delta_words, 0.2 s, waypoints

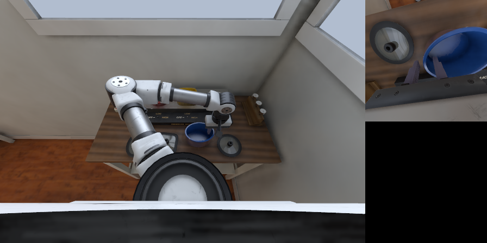R 160 573 307, -1 100 0, -100 -1 -3, 34. Base. Head 0 57. Camera 1454, 0 84 54, 100 0 0

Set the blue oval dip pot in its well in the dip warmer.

R down 5 tipaway 0 close 34 B499500500
